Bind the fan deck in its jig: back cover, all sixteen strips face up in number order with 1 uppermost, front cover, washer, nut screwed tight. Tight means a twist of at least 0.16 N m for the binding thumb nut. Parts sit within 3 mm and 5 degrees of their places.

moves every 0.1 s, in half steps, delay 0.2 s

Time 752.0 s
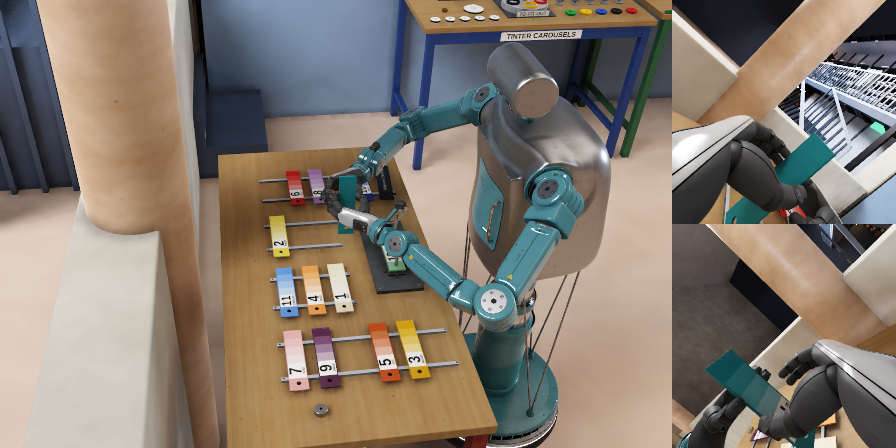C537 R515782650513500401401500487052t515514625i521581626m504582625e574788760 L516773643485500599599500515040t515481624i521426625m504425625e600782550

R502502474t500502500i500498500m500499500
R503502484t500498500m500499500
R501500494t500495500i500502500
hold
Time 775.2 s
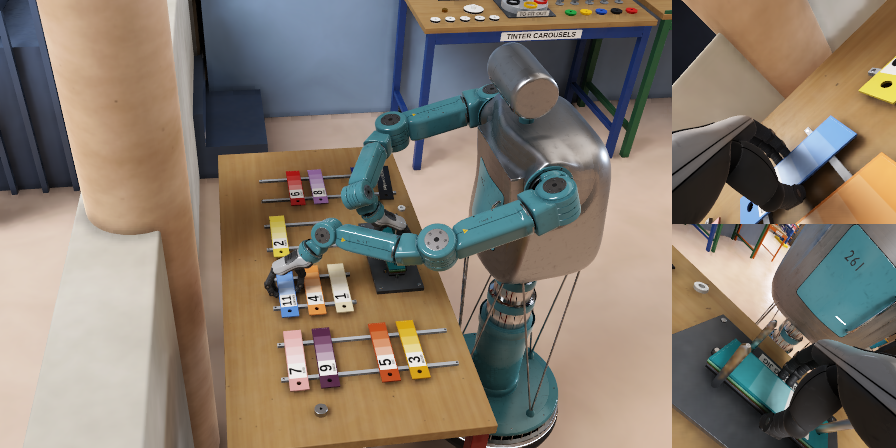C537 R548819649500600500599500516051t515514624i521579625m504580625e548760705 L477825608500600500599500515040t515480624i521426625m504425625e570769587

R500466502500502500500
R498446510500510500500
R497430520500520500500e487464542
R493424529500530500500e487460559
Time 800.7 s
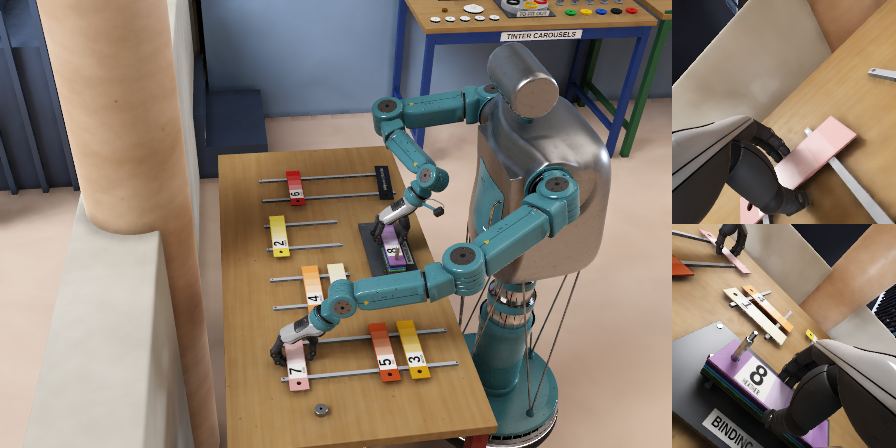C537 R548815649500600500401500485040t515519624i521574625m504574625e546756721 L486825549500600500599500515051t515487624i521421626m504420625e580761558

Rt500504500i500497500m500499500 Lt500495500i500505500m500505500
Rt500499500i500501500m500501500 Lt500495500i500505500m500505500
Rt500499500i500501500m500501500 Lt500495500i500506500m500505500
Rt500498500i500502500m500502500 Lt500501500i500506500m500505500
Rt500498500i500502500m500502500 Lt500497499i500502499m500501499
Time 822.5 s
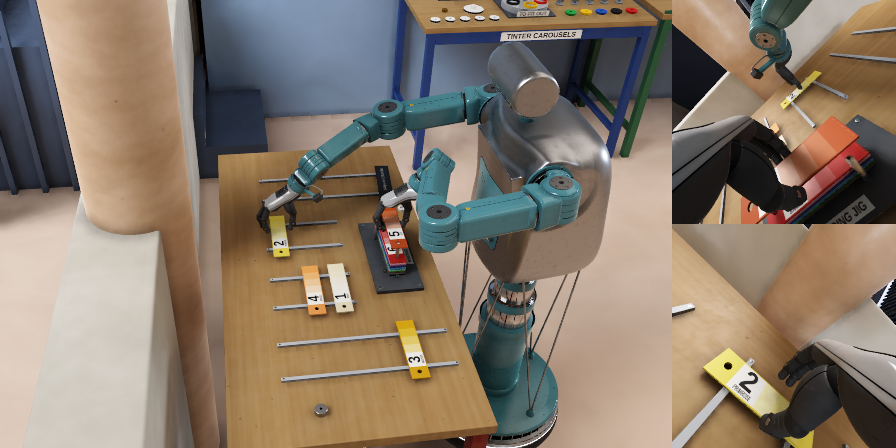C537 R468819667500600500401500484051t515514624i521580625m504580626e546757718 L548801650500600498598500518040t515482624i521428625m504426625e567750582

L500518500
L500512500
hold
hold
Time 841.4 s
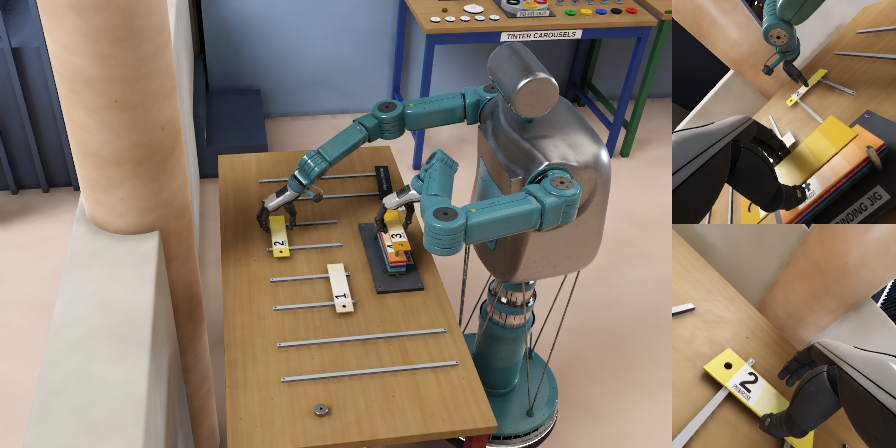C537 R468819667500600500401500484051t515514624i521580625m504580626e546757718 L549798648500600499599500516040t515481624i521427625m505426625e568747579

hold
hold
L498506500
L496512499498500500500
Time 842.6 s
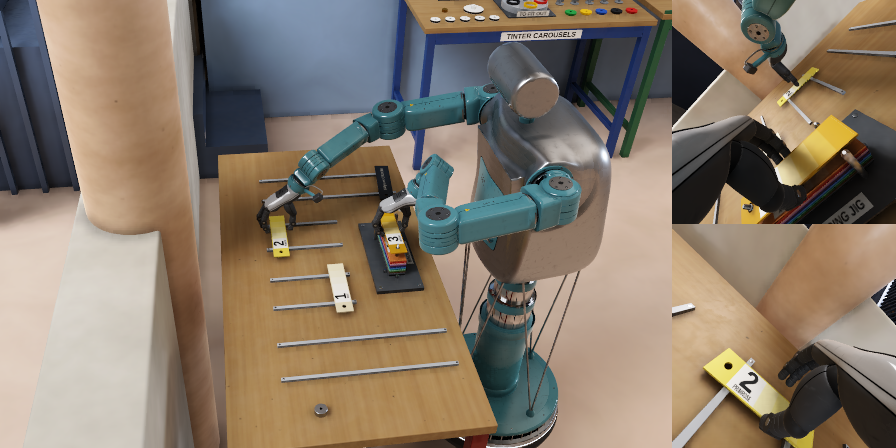C537 R468819667500600500401500484051t515514624i521580625m504580626e546757718 L548805649500600499599500516040t515481624i521427625m505426625e567751581

R500514500 L500512500
R500528500 L500524500
R500534498 L500528500
R500528500 L500522500
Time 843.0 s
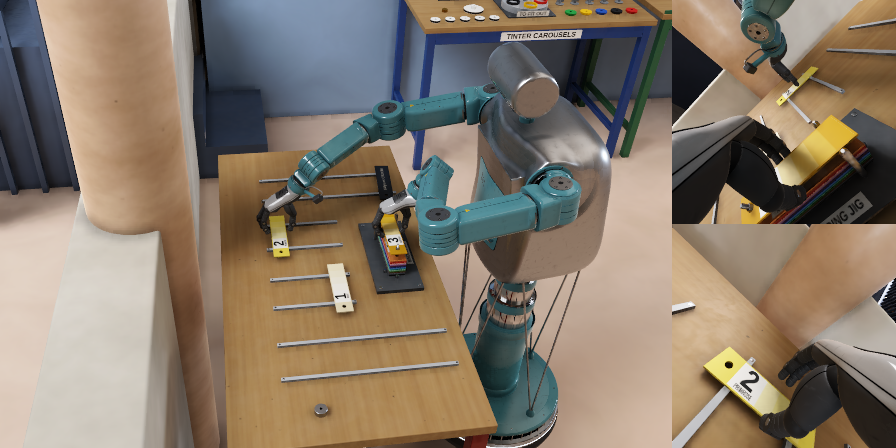C537 R468822667500600500401500484051t515514624i521580625m504580626e547759718 L548807649500600499599500516040t515481624i521427625m505426625e568752581

R500516500 L500512500
L500504500
hold
hold
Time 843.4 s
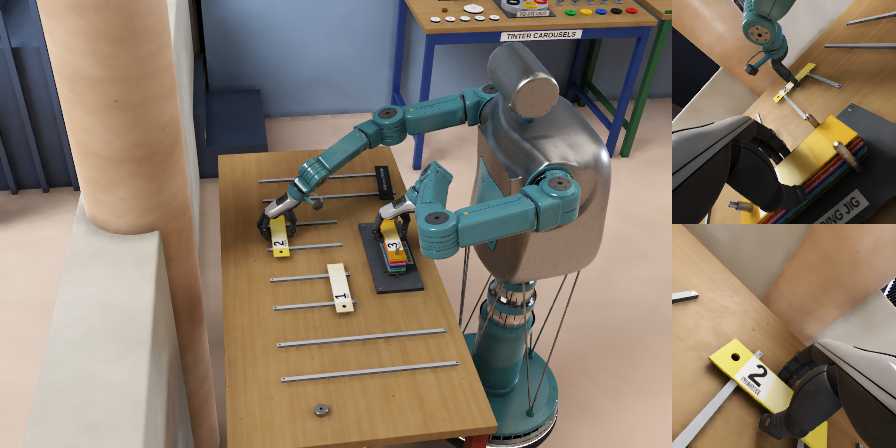C537 R468826667500600500401500484051t515514624i521580625m504580626e547761716 L548810649500600499599500516040t515481624i521427625m505426625e568754581

Rt500505500i500495500m500494499 Lt500492499i500505499m500503499
Lt500501500i500501500m500501500
Rt500505500i500495500m500494500 Li500499500m500499500
Rt500504500i500495500m500495500 Lt500501500i500498500m500498500
Rt500502500i500499500m501500500 Lt500501500i500497500m500497500
Rt501508499i500496499m500499499 Lt500502500i500497500m500497500
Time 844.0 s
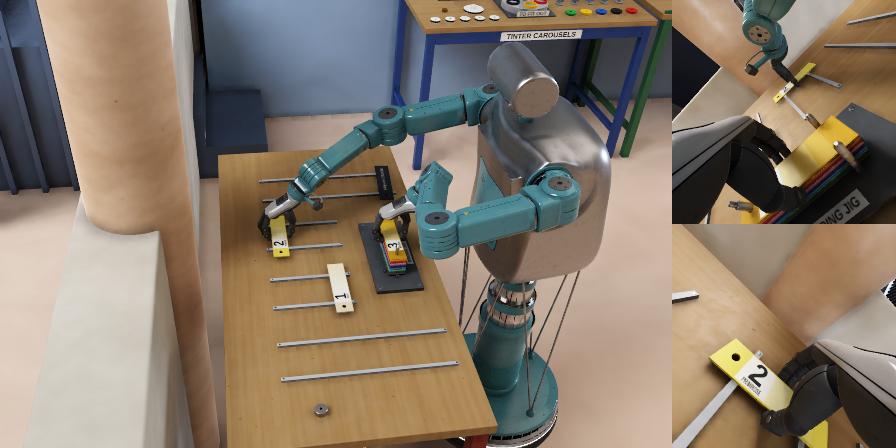C537 R468826667500600500401500484042t515517625i521574625m504574626e547761716 L548810649500600499599500516044t515484624i521425625m505424625e568754581

Rt501515497i500493498m500497498 Lt500504500i500497500m500497500
Rt501516497i500491499m500495499 Lt500502500i500497500m500497500
Rt501516497i500489498m500494499
hold
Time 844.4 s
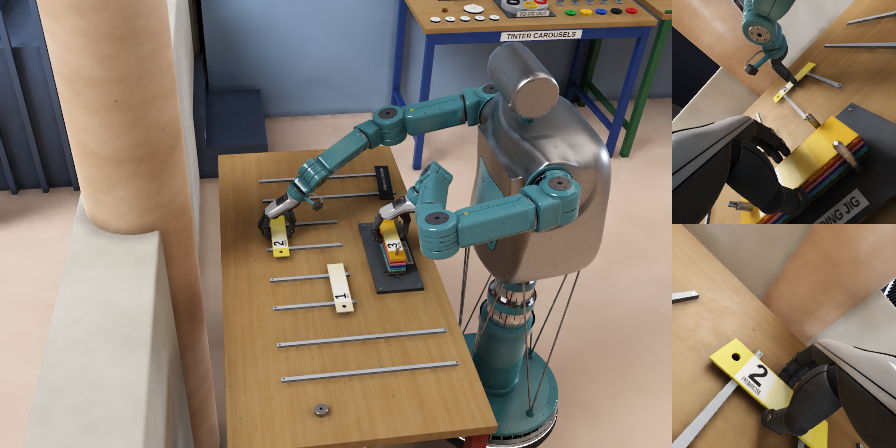C537 R468826667500600500401500484040t515519624i521574625m504575625e547761716 L548810649500600499599500516051t515486624i521421625m504421625e568754581

L500492500e498488502
L500476500
L493458491
L482444473
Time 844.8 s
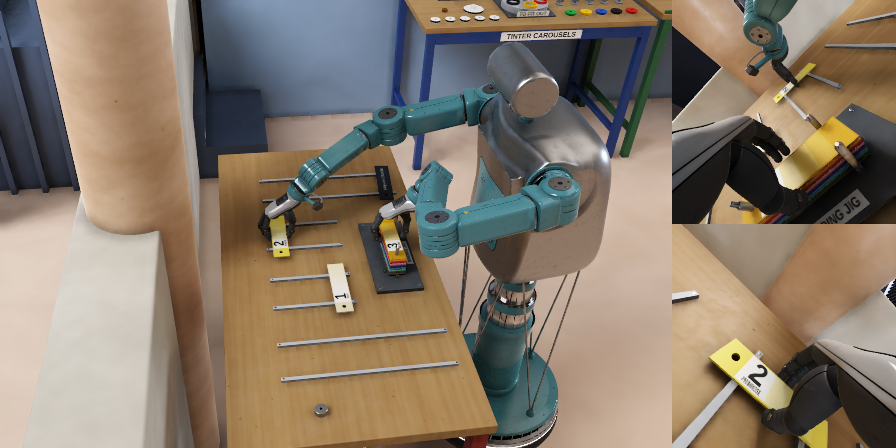C537 R468826667500600500401500484040t515519624i522574625m504574625e547761716 L548807649500600499599500516051t515486624i521420625m504420625e567752581

R500492500 L469446451
R500478500 L455456430
R511464498 L445474414e537476421
R532460493500502500500 L442490408e543484422
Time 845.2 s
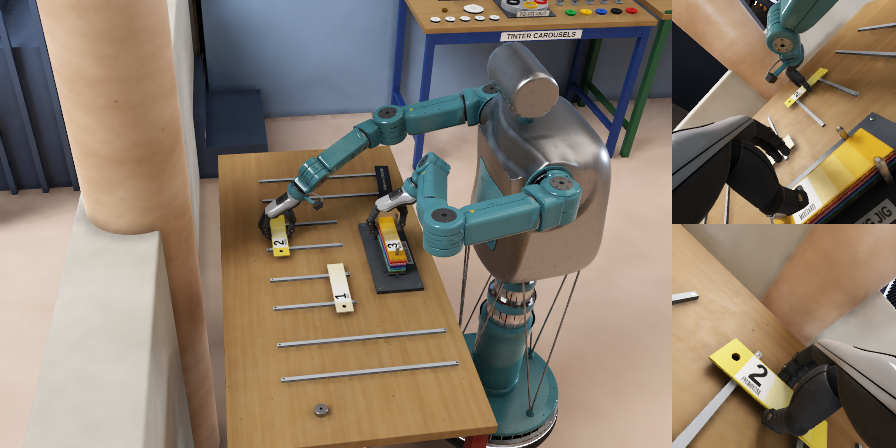C537 R468824667500600500401500484040t515519624i522574625m504574625e547760717 L542797640500600499599500516051t515486624i521420625m504420625e571746571

R557460487 L442510410e544500430
R580462482e497470554 L443532414e542514442
R590462480e500470551 L448552419e538524451
R597462479e500474538 L452562421502500502500e535528461
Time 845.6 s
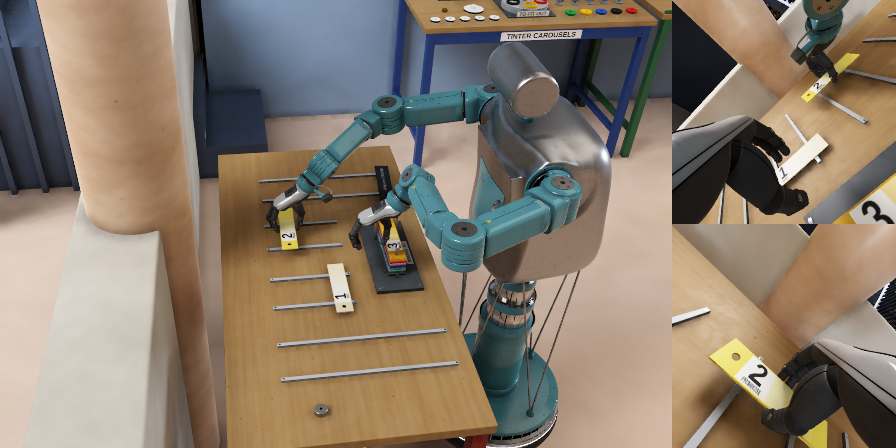C537 R479815664500600500401500485040t515519624i522574625m504574625e546754727 L529799621501600499599499516051t515486624i521420625m504420625e580745556

R597462479e501478529 L453568426
R597462477e501480518 L455568428
R597462477e500480510 L461558439
R597462477e498480500 L471544455
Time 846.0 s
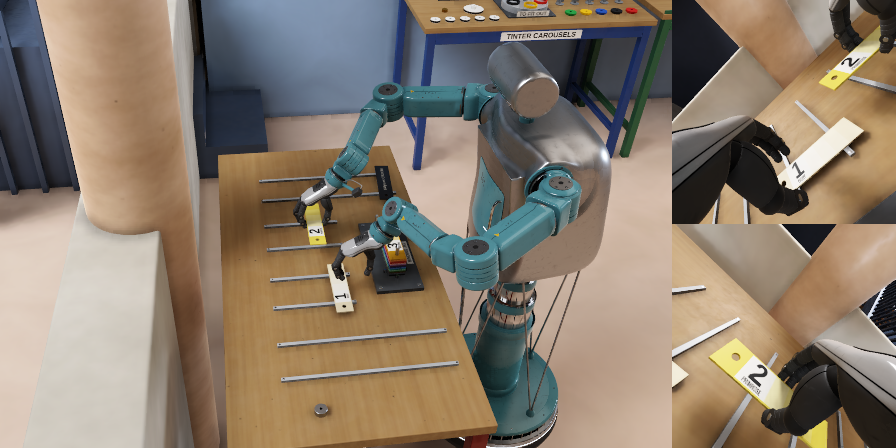C537 R499807660499600500401499485040t515519624i522574625m504574625e546750734 L519813605500600500599500516051t515486624i521420625m504420625e586751550

R597462479e497482491 L482524473
R599464477e496482485 L494510489
R599468477e496484475
R601478476e495490467
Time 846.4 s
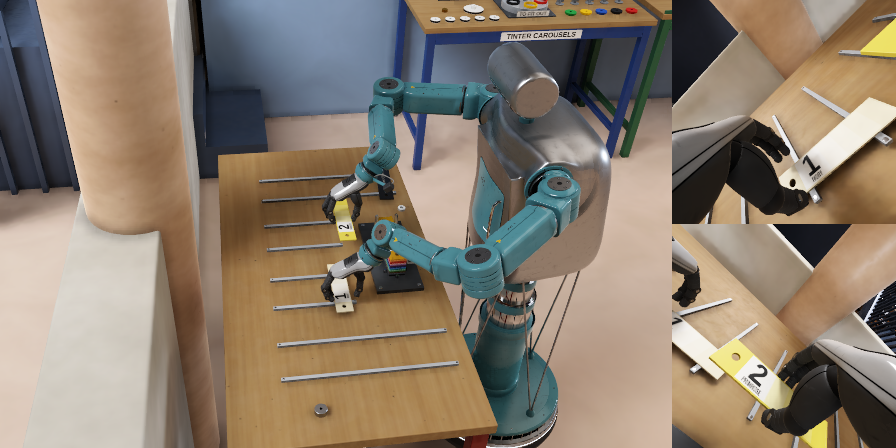C537 R519799656499600500401499485040t515519624i522574625m504574625e546746733 L515819598500600500599500516051t515486624i521420625m504420625e587754548

R601490476e496498459
R599500475e498504449
R582510481e497510455
R555518489
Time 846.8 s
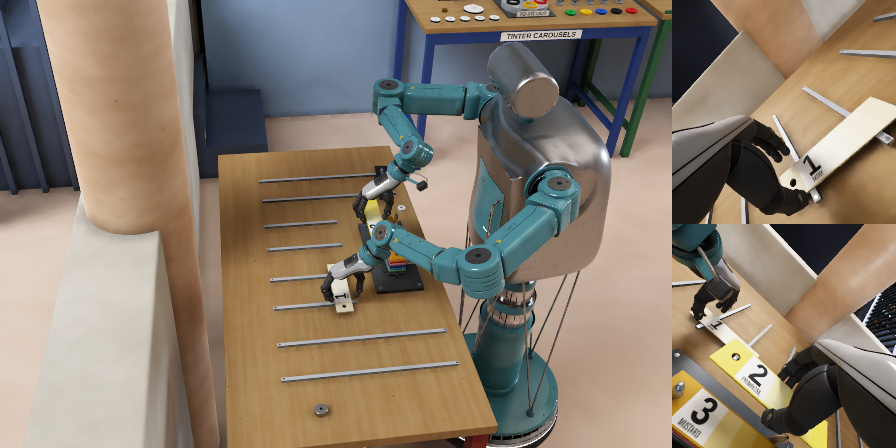C537 R541796651500600500401500485040t515519624i522574625m504574625e545745725 L515819598500600500599500516051t515486624i521420625m504420625e587753549

R527518494
hold
L500500500
hold
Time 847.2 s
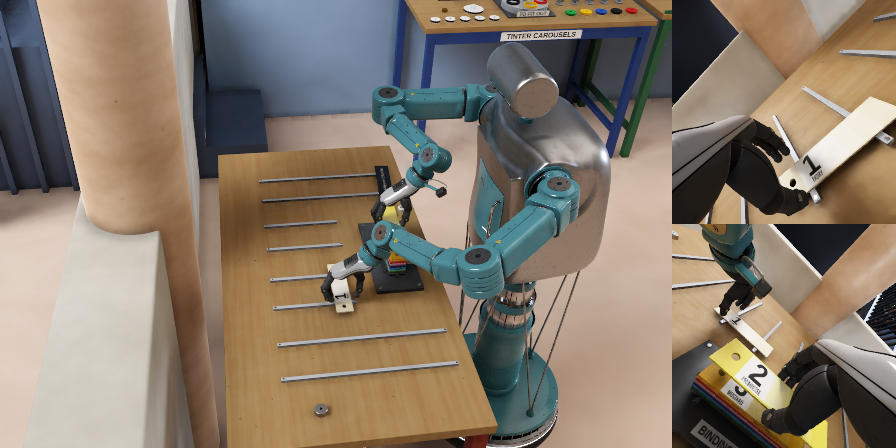C537 R548799649500600500401500485040t515519624i522574625m504574625e545747721 L515819598500600500599500516051t515486624i521420625m504420625e587754548

hold
R500508500500498500500
R500514500502496500500
R500518500
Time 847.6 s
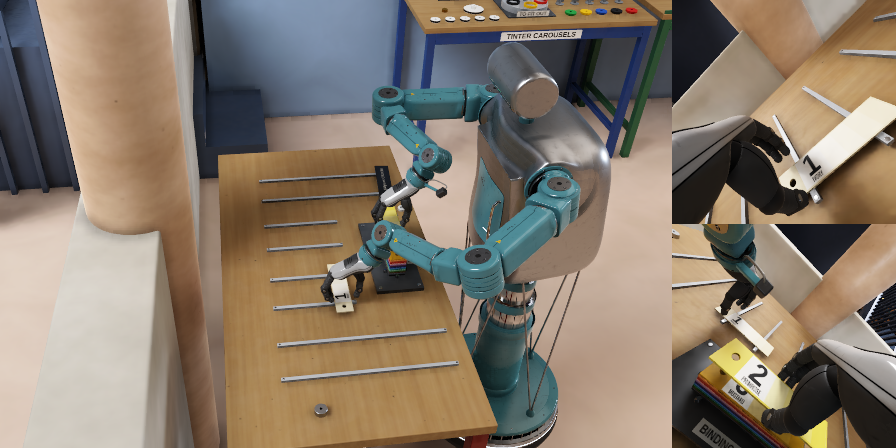C537 R548800649500600500401500484040t515519624i522574625m504574625e545747721 L515819598500600500599500516051t515486624i521420625m504420625e587754548

R500516500
R500516500
R500516500
R500510500
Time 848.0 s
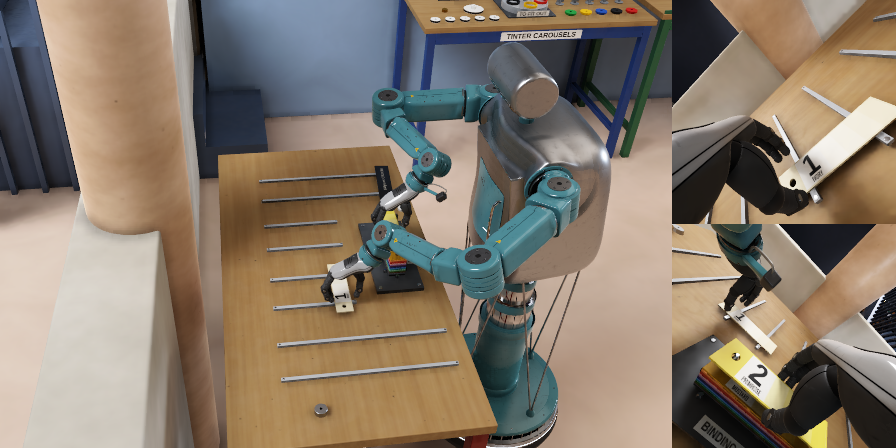C537 R548804649500600501401500483040t515519624i522574625m504574625e545749721 L515819598500600500599500516051t515486624i521420625m504420625e587754548

hold
hold
R500508500
R500518500
R500522500
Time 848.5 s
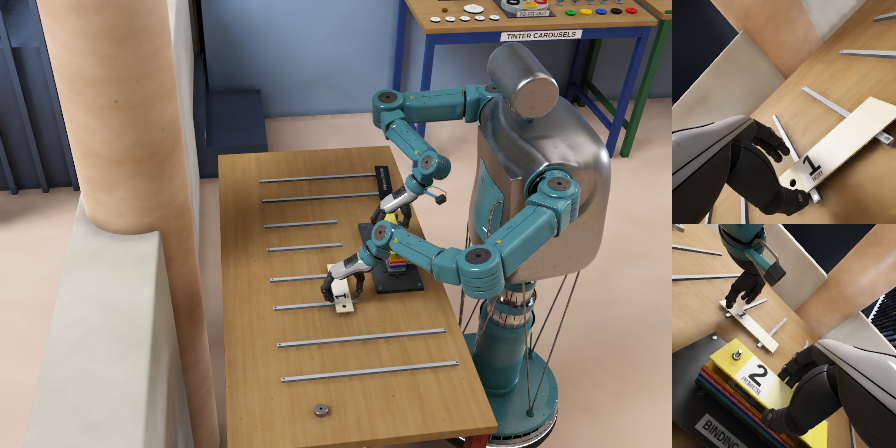C537 R548805649500600501401500483040t515519624i522574625m504574625e545751721 L515819598500600500599500516051t515486624i521420625m504420625e587754548

R500520500
R500512500
hold
hold
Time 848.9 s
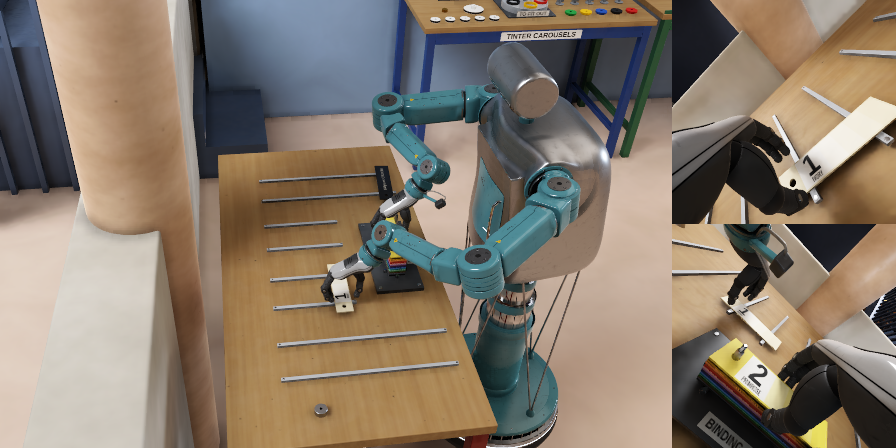C537 R548809649500600501401500483040t515519624i522574625m504574625e545753721 L515819598500600500599500516051t515486624i521420625m504420625e587754548

Rt500508499i499495499m500497499 L498500514
R500498500t500499500i500499500m500499500 L495500530
R500486500i500501500m500501500 L492500551
R499470504t500499500i500502500m500502500e500478500 L490500563
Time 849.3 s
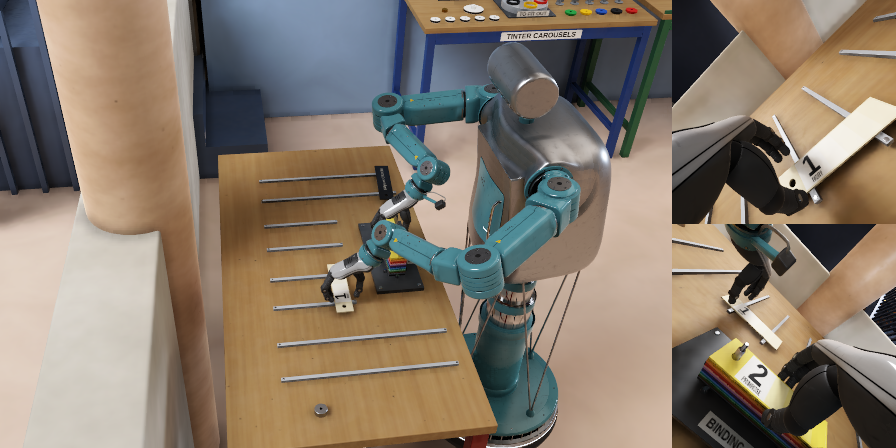C537 R548809649500600501401500483041t515519624i521574625m504574625e545753721 L515819600500600500599500516051t515486624i521420625m504420625e586754550

R501454520t500499500i500502500m500503500e499468520 L491500557
R499450542500502500500t500498500i500503500m500503500e499466542 L494498539
R496462572500504500500t500496500i500503500m500503500 L497500520
R491480594t500497500
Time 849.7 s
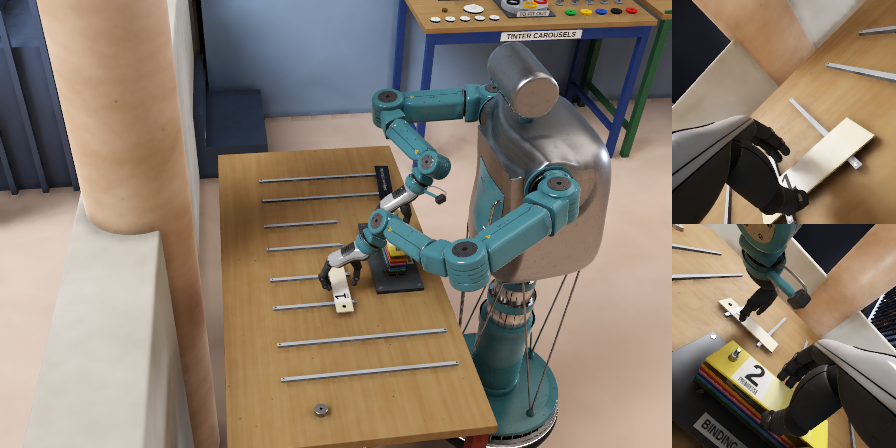C537 R548801653500600501401500484046t515516624i521577625m504578625e545747725 L513819612500600500599500516051t515486624i521420625m504420625e580755558

R482494602500504500500
R471502603i500501500e536492619
R466510600500504500500e546494617
R464518600500504500500e559502615
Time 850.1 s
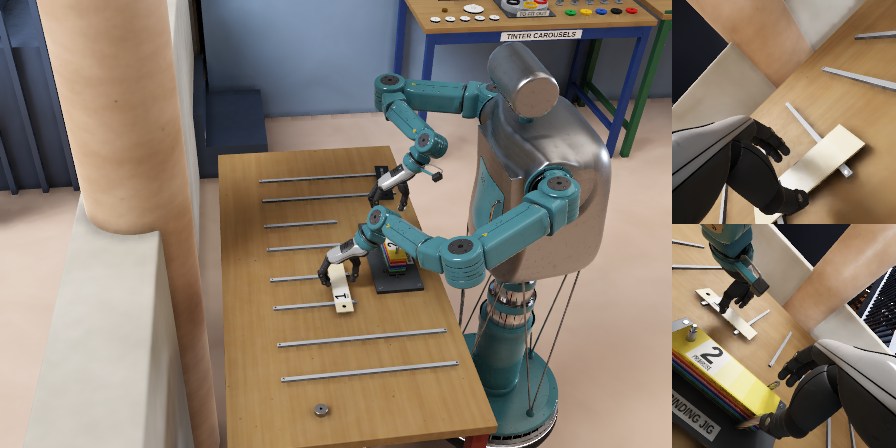C537 R544798674500600500401500486051t515514624i521579625m504579625e550745748 L513819613500600500599500516051t515486624i521420625m504420625e579756558

R466528598500504500500e566508604
R470534598500504500500
R476536597500504498500
R484536599
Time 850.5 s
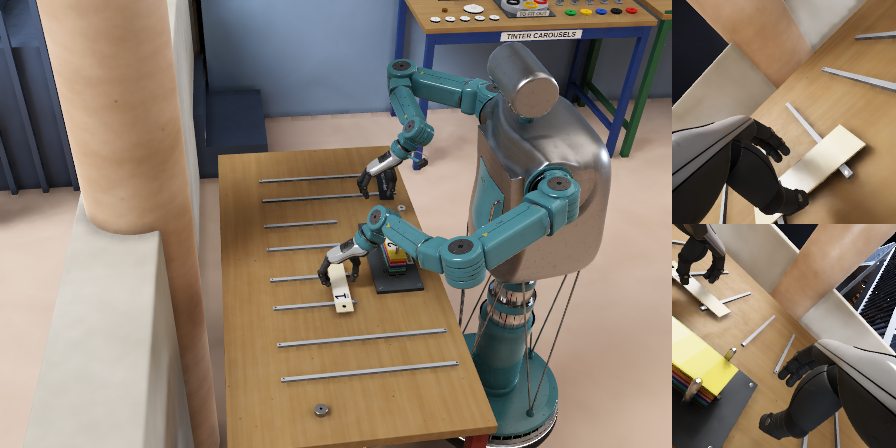C537 R538803692500600500401500489051t515514624i521579625m504579625e564747771 L513819613500600500599500516051t515486624i521420625m504420625e579756558

R496536601502504500500
R504534602
R514534600500504500500
R523534599
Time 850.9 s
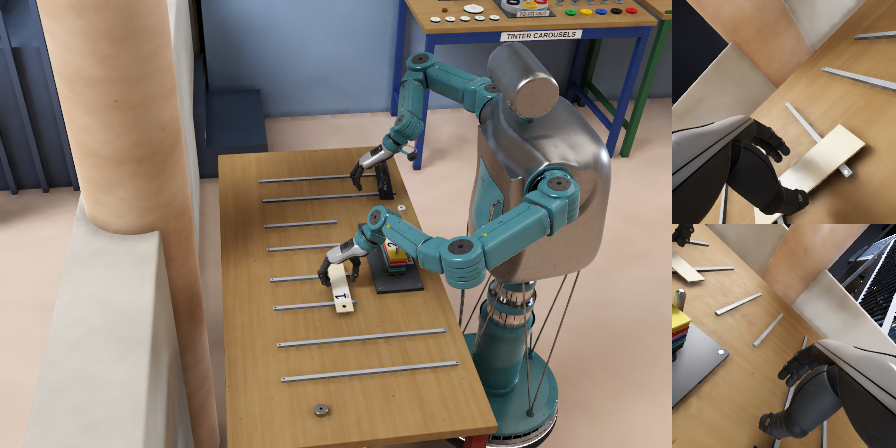C537 R536811716500600501400500491051t515514624i521579625m504579625e583748787 L513819613500600500599500516051t515486624i521420625m504420625e579756558

R538530591500504500500
R550524579
R548518556
R534512538500502500500
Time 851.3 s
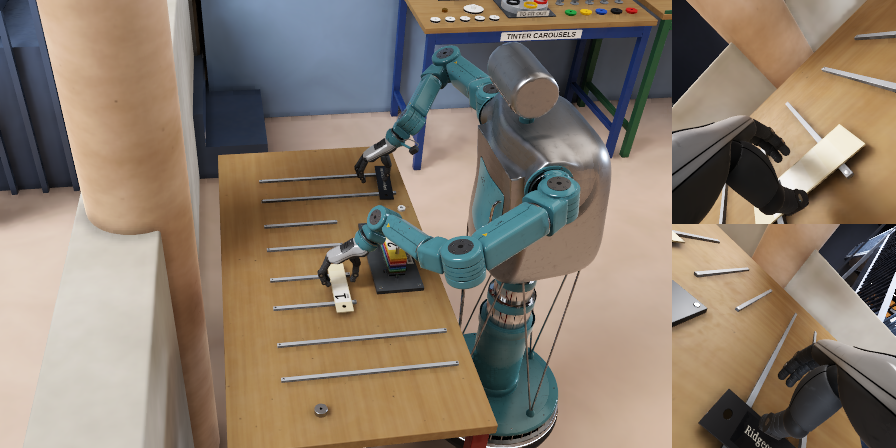C537 R542817733500600500400500494051t515514624i521579625m504579625e606746795 L513819613500600500599500516051t515486624i521420625m504420625e579756558

R517506519
hold
hold
hold
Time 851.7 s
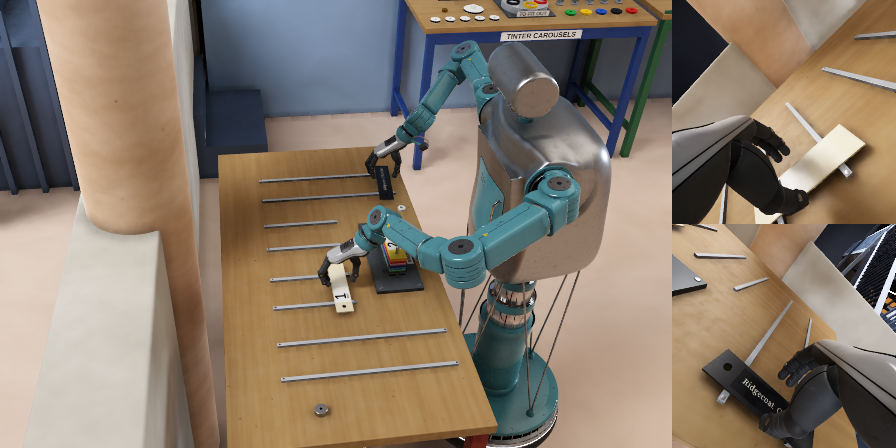C537 R548819740500600500400500494051t515514624i521579625m504579625e614744796 L513819613500600500599500516051t515486624i521420625m504420625e579756558

L502512502
L501526504
L502532502
L500528500
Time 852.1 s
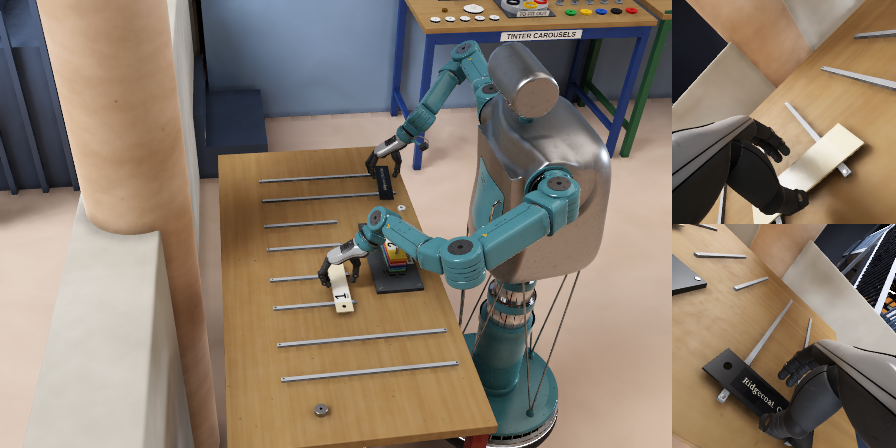C537 R548819740500600500400500495051t515514624i521579625m504579625e614744796 L513822614500600500599500515051t515486624i521420625m504420625e579757559

L500516500
hold
hold
Lt500496500i500503500m500503500
